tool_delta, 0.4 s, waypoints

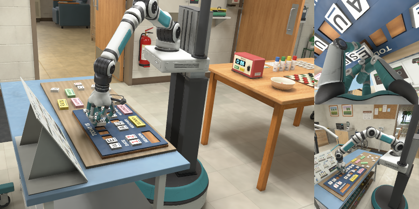R -213 618 1310, -10 99 5, -89 -7 -46, 35, tips 0 -37 146, -20 7 93, 11 16 148, -12 16 148, 13 4 122. Base. Camera 684, 3 37 93, 100 -7 0

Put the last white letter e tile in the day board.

R501499507497500499486t500510496i500500500m498492496r503492497l501501499 B500500500
